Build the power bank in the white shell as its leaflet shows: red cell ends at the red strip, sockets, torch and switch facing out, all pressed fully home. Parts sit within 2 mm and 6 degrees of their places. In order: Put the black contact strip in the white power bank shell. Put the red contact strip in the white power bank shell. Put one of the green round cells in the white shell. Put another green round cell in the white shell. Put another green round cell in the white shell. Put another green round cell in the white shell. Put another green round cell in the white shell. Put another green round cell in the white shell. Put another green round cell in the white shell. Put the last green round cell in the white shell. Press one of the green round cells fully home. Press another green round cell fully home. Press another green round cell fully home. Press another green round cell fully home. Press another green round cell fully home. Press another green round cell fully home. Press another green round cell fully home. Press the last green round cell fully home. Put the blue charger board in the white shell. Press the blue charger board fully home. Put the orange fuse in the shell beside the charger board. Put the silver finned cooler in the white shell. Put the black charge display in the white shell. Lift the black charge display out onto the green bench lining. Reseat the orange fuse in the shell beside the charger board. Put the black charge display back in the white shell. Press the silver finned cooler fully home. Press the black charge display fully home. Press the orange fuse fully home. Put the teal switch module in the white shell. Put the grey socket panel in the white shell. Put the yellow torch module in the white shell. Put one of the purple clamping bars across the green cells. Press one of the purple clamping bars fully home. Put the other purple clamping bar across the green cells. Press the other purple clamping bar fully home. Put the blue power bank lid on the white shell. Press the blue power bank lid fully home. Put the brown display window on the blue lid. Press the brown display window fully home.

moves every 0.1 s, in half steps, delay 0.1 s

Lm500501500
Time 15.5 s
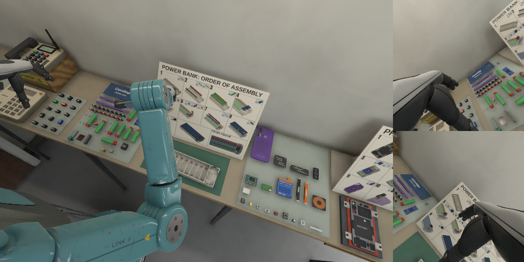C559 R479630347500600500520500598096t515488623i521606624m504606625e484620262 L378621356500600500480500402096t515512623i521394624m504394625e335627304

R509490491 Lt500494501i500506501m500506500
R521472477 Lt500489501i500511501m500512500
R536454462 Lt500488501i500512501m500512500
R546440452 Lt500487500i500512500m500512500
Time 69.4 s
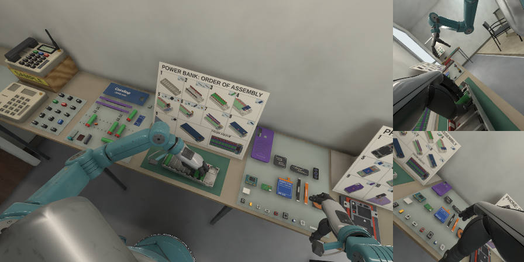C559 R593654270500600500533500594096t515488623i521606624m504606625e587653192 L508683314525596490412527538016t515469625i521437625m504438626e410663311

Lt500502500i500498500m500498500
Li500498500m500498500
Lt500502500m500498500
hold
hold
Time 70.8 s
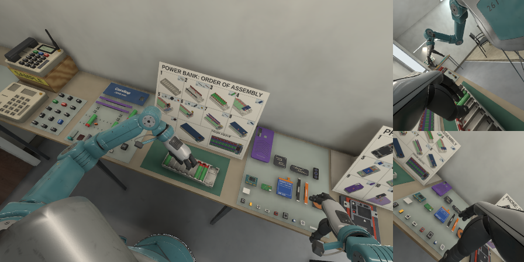C559 R593654270500600500533500594096t515488623i521606624m504606625e587653192 L490672320518597486425523562021t515471625i521435625m504435626e404654316

L394482535507550508500
L392486536508550507500e468452517
L391492535508550507500e458438519
L391496535508550507500e454434516
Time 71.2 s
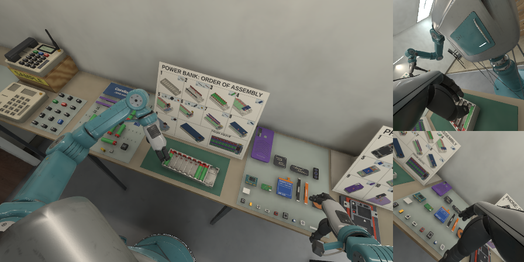C559 R594654270500600500533500594096t515488623i521606624m504606625e587653192 L467669327509599487452516586021t515471625i521435625m504435626e397644320

L391504535507550505500e456438511
L389510536509552504500e455442506
L389514534511550503500e454446500
L390518533511550503500e454444495
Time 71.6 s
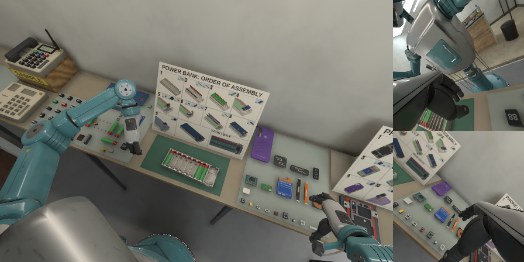C559 R593654270500600500533500594096t515488623i521606624m504606625e587653192 L443670334502600492486509599021t515471625i521435625m504435626e387632321

L393520534510548501500e458442494
L396522532508546502500e460452490
L416520526507538501500e466468489
L439514518506528499500e475480491
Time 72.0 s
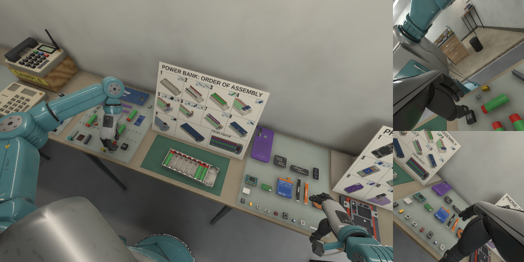C559 R593654270500600500533500594096t515488623i521606624m504606625e587653192 L421674341500600498520502598021t515471625i521435625m504435626e378622319

L469508510504516500500e489486497
Le497490499
L500502500
L500500500
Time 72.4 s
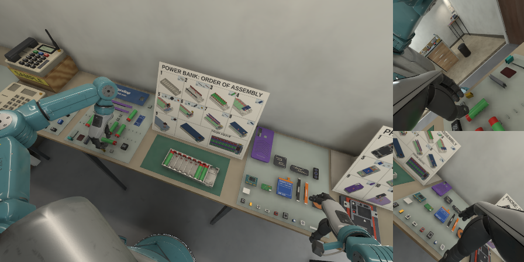C559 R593654270500600500533500594096t515488623i521606624m504606625e587653192 L415676343500600500530500595021t515471625i521435625m504435626e377620318

hold
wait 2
L496512514e509496504
L493526524e518494508
L494534522
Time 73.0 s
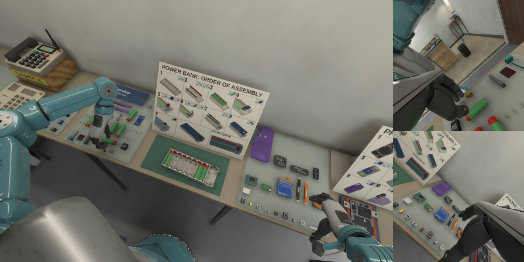C559 R593654269500600500533500594096t515488623i521606624m504606625e587653192 L414678345500600500530500596021t515471625i521435625m504435626e378619319

L495536512
L497532504
L500524500
L500514500
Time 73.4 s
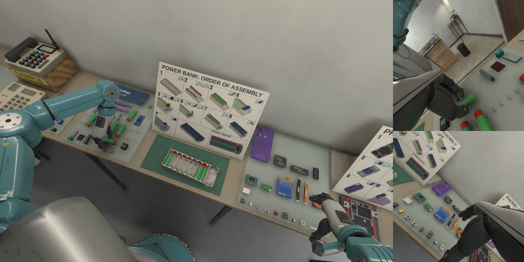C559 R593654270500600500533500594096t515488623i521606624m504606625e587653192 L413685347500600500530500596021t515471625i521435625m504435626e380622319

hold
hold
Lt500496499i500502500m500504499
Lt500493499i500504500m500506499
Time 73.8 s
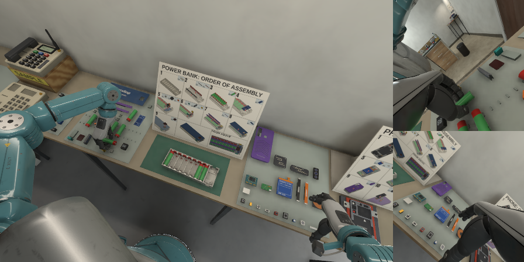C559 R593654270500600500533500594096t515488623i521606624m504606625e587653192 L413686347500600500530500596021t515471625i521435625m504435626e380622319

Lt500494500i500504500
Lt500501500i500505500m499500500
Lt500498499i500501499m500501499
Lt500493498i500503499m500502499
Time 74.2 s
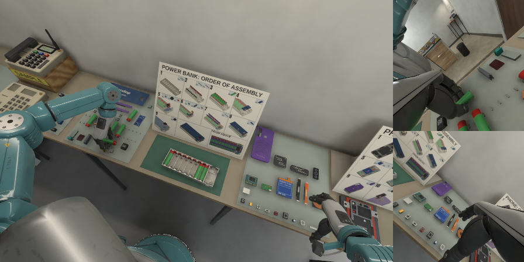C559 R593654269500600500533500594096t515488623i521606624m504606625e587653192 L413686347500600500530500596016t515470625i521439626m504438625e380622319

Lt501489497i500503499m500503499
hold
Li499505499m500504499
Li499506498
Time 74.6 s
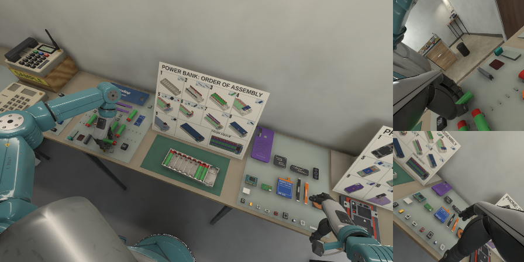C559 R593654270500600500533500594096t515488623i521606624m504606625e587653192 L413686347500600500530500596014t516467624i522438626m504438625e380622319

hold
L500496500
L500480500
L504462500
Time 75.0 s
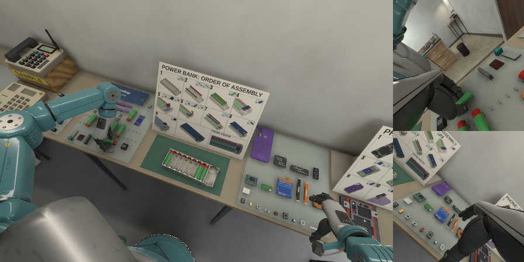C559 R593654270500600500533500594096t515488623i521606624m504606625e587653192 L413685347500600500530500596014t516467624i521438625m504439625e380622319

L516458496499494503500e506472503
L531464490499486503500e512468505
L558470482501474502500e517478507
L579474473501462502500e524486510
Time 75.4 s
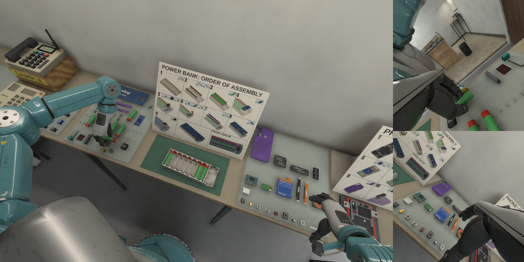C559 R593654270500600500533500594096t515488623i521606624m504606625e587653192 L418677346499600500523500597014t516467624i521438625m504439625e382616320

L596476468498454501500
L607476466498450501500
L612480463499448503500
L612484463499448503500
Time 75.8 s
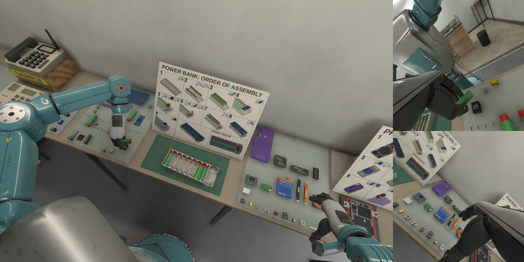C559 R593654270500600500533500594096t515488623i521606624m504606625e587653192 L439672339497600500489500599014t516467624i521438625m504439625e388615322

L612490463500448500500
L612498463500446500500e534502509
L614504463498446501500e538498507
L614508463498448501500e542498506
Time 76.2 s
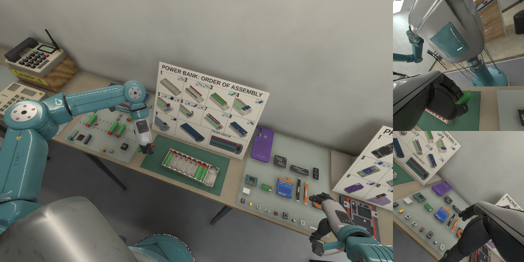C559 R593654270500600500533500594096t515488623i521606624m504606625e587653192 L463670331495600498452499588014t516467624i521438625m504439625e396615324

L612514463498448501500e544500505
L611520464497448499500e546500505
L610522467499448498500e552498503
L605524467500450500500e557496500
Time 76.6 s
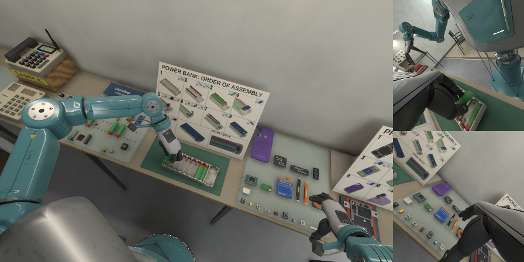C559 R593654270500600500533500594096t515488623i521606624m504606625e587653192 L490674322495600494420499560014t516467624i521438625m504439625e407615325

L588522472499458498500e549494498
L564516479499470498500
L534510491501484497500
L512504498
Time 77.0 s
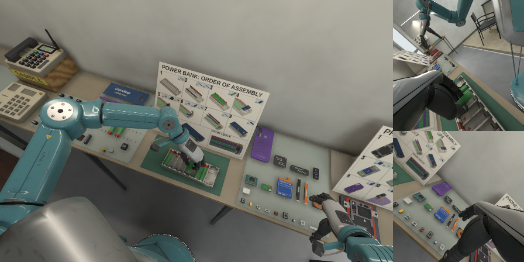C559 R594654269500600500533500594096t515488623i521606624m504606625e587653192 L504677318496600492409499541014t516467624i521438625m504439625e416613325

hold
Lt499491498
hold
hold
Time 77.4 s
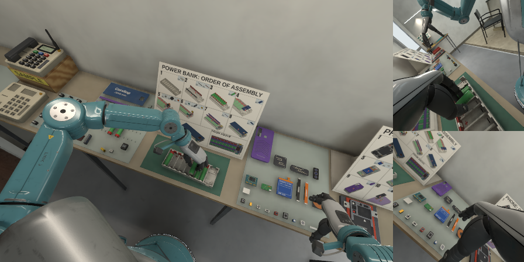C559 R593654270500600500533500594096t515488623i521606624m504606625e587653192 L504678318497600493408500540014t515468624i521439625m504439625e416614325

hold
L497512499502502499500
L497522499504502498500
L498518501504502498500
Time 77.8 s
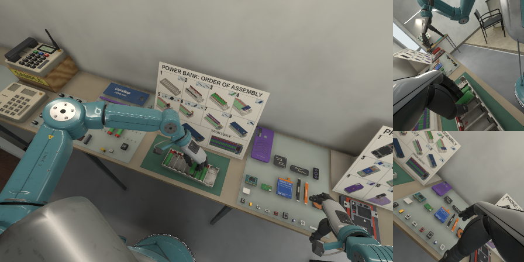C559 R593654269500600500533500594096t515488623i521606624m504606625e587653192 L504679318497600494409500541014t515468625i521439625m504439625e416615325

L502508504
L499504503500500491500
L496504502498500480500
L494506501497500474500
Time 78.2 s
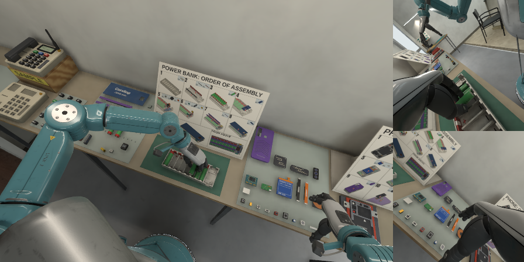C559 R594654269500600500533500594096t515488623i521606624m504606625e587653192 L504681318502600494409504541014t515468625i521439625m504439625e412618325

L494506501496498472500
L494506501497498474500
L496506500498498476500t501493498i500503499m500503499
L497506499499500485500t500498500i500501500m500501500
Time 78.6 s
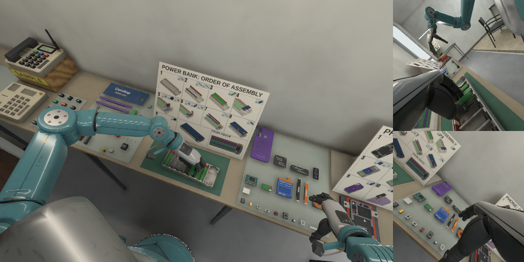C559 R593654269500600500533500594096t515488623i521606624m504606625e587653192 L504682318522597493411523540014t515468625i521439625m504439626e403627325

L500502500499500494500t500501500i500499500m500499500
L500500500t500501500i500499500m500499500
Lt500502500i500498500m500498500
Lt500502500i500497500m500497500
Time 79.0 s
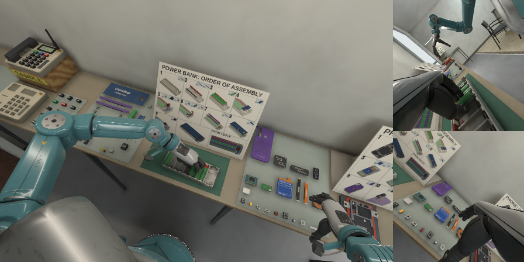C559 R593654269500600500533500594096t515488623i521606624m504606625e587653192 L504683318527596492412527540018t515470625i521437625m504437626e402628324

Lt500502500i500498500
hold
hold
hold
L498480501500498500500e496478502
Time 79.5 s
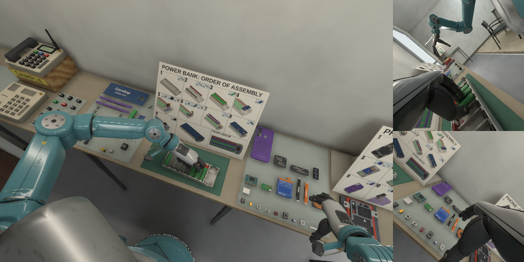C559 R593654270500600500533500594096t515488623i521606624m504606625e587653192 L504683318526596492412527540022t515472625i521435625m504435626e402628324

L493462504501492502500
L476462511500476504500
L460474518501460506500
L460484518501460506500
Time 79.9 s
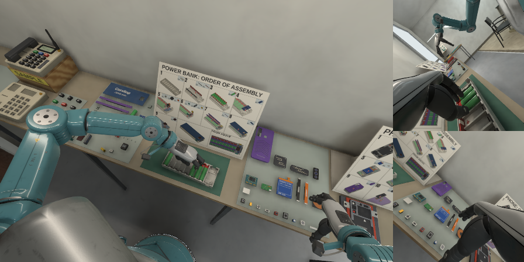C559 R594654270500600500533500594096t515488623i521606624m504606625e587653192 L500677320525597496407525528022t515472625i521435625m504435626e396616324

L468488513500468504500e485420490
L474492512500474504500e502418487
L474494512500474504500e506424485
L474494510498474505500e492456490
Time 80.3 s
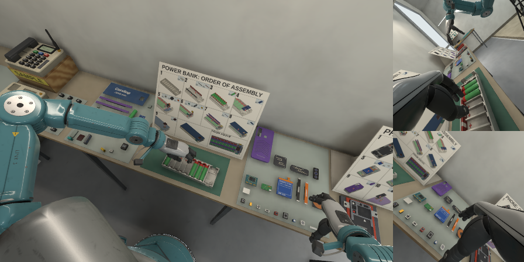C559 R594654270500600500533500594096t515488623i521606624m504606625e587653192 L493674324522598503403522506022t515472625i521435625m504435626e395599322

L467492511497468506500e459512493
L451488522498450508500e430544493
L434484534498430508500e427546488
L427482538496422509500e441524484
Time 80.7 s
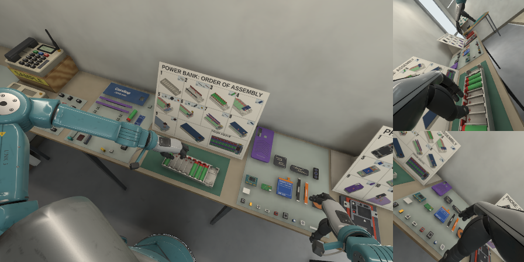C559 R593654270500600500533500594096t515488623i521606624m504606625e587653192 L484672327516599507404517476022t515472625i521435625m504435626e383605319

L425486539494422510500e463508486
L425488539492424511500e478498489
L425492539491424509500e486490492
L425494539490422508500
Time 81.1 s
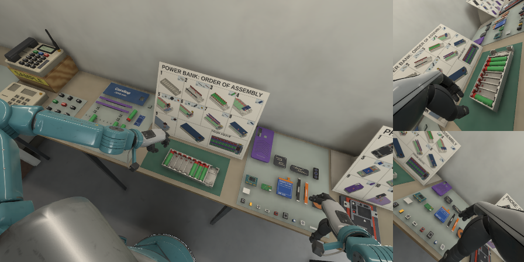C559 R593654270500600500533500594096t515488623i521606624m504606625e587653192 L467669336505600508432509427022t515472625i521435625m504435626e376605317

L424498537489422506500
L423502538487424505500
L424504540487424505500e496492497
L424506540488422502500
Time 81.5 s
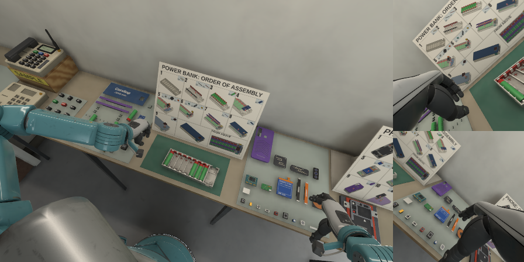C559 R593654270500600500533500594096t515488623i521606624m504606625e587653192 L448669344499600499489499401022t515472625i521435625m504435626e374604315

L423508538488422500500
L421512539487424498500
L421512539489424497500e491506496
L422514536489424497500e491506496
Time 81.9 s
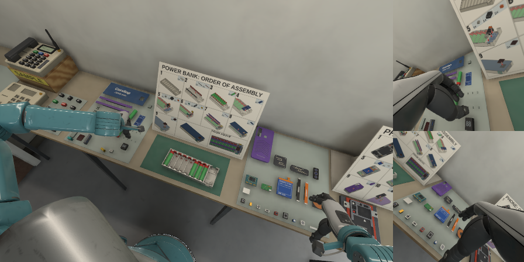C559 R593654270500600500533500594096t515488623i521606624m504606625e587653192 L434671351503600492538491408022t515472625i521435625m504435626e372606314

L422516536490424494500e488510495
L420518537492424493500e488512495
L423518535493428492500e488514495
L437514527496440493500e491512496
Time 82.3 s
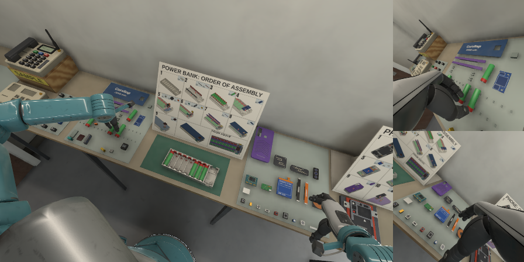C559 R593654270500600500533500594096t515488623i521606624m504606625e587653192 L415674360515598490584482449022t515472625i521435625m504435626e369608313

L456512520500456496500e494506497
L478506510501478497500e497506499
L493502504500494500500e500500500
hold
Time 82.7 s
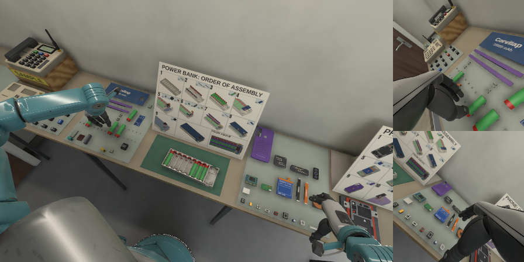C559 R593654270500600500533500594096t515488623i521606624m504606625e587653192 L410676363520598493592479467022t515472625i521435625m504435626e368609313

hold
hold
hold
hold
L513512502
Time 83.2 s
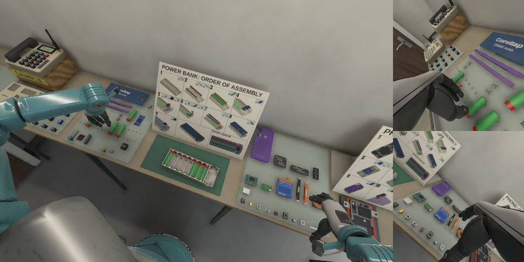C559 R593654270500600500533500594096t515488623i521606624m504606625e587653192 L409676363519598493592479467022t515472625i521435625m504435626e368609313

L523524505
L522534506
L514536504
L505532502
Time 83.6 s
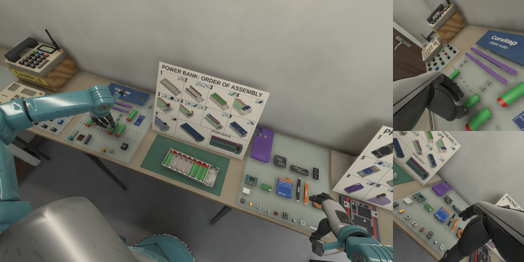C559 R594654270500600500533500594096t515488623i521606624m504606625e587653192 L413681364519598493592479467022t515472625i521435625m504435626e372612315

L502524499
L500514500
hold
hold
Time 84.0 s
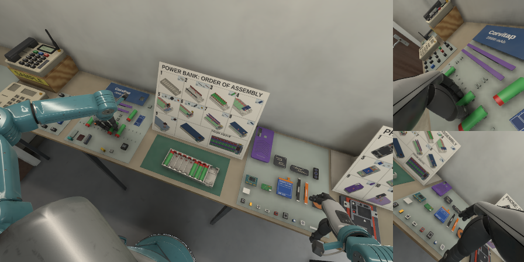C559 R593654269500600500533500594096t515488623i521606624m504606625e587653192 L414685364519598493592480467021t515472625i521436625m504435626e373613316

Lt500495499i500502500m500503499
Lt500493500i500504501m500506500
hold
Lt501500500i500505500m500505500
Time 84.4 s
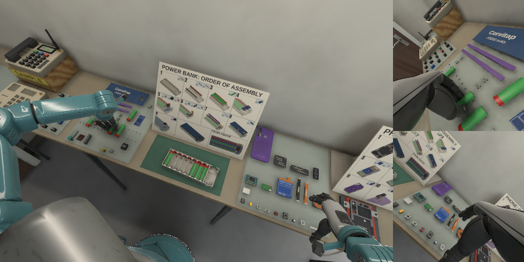C559 R593654269500600500533500594096t515488623i521606624m504606625e587653192 L414685364519598493592480467015t515469625i521438626m504439626e373613316

Li500507499m500500499
Lt501493498i500503499m501502499
Lt501488497i500504499m501502499
Lt501484496i500505498m500504499
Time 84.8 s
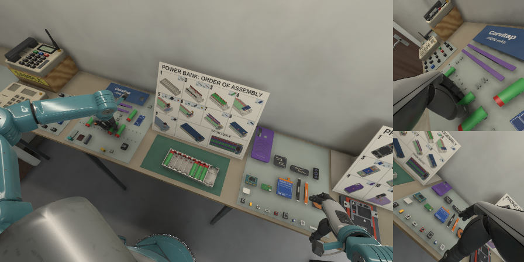C559 R593654269500600500533500594096t515488623i521606624m504606625e587653192 L414685364519598493592480467014t515469625i521440626m504440625e373613316

Lt501486497i500506498
Li500507498
Lt501488497
hold
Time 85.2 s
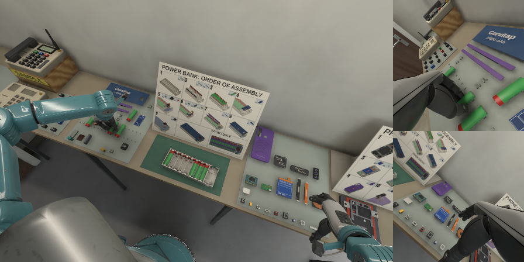C559 R593654269500600500533500594096t515488623i521606624m504606625e587653192 L414685364519598493592479467013t515468625i521440626m504440626e373613316

hold
Lt500494498i500504499m500502499
Lt500499500i500499500m500500501
Lt500501500m500499500
Lt500501500i500498500m500498500
Lt500502500i500497500m500497500
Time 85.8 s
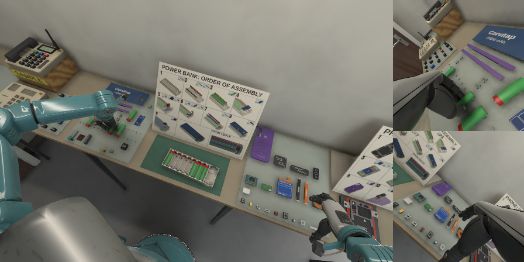C559 R593654269500600500533500594096t515488623i521606624m504606625e587653192 L414685364519598493592479467017t515470625i521439626m504438626e373613316

Lt500502500i500496500m500497500
Lt500504499i500493500m500495500
Lt500502499
Li500494500m501495499
Lt501499500i500495501m501496500
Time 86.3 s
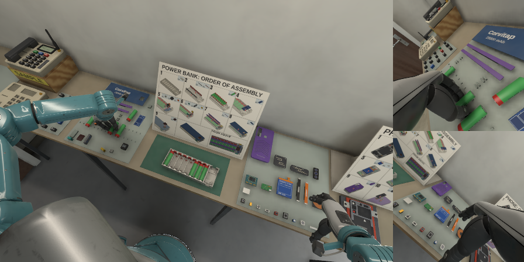C559 R594654269500600500533500594096t515488623i521606624m504606625e587653192 L414685364519598493592479467023t515473625i521436625m504435625e373613316

L495492498
L486472496m500500501
L481458494i500499500m500503500
L481454494i500502500
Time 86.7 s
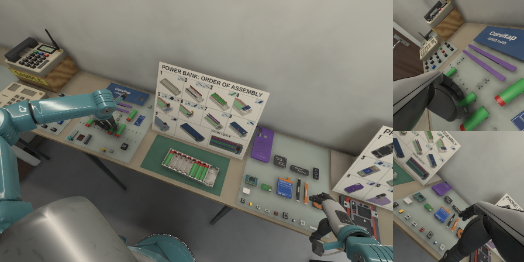C559 R593654270500600500533500594096t515488623i521606624m504606625e587653192 L412682363519598493592479467025t515472625i521432626m505432625e370611314

L486466496i500503500
L493484499
L497496499
hold
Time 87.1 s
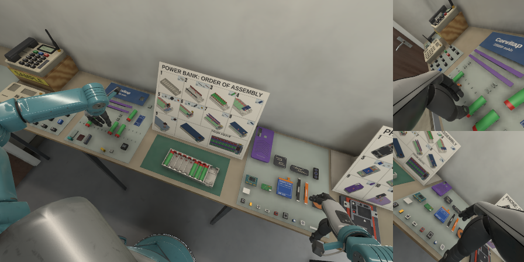C559 R593654270500600500533500594096t515488623i521606624m504606625e587653192 L410676363519598493592479467022t515472625i521434626m505434625e368610313

L500500500
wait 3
L502500499504500511500
L504500498508500523500
L506500499510500526500
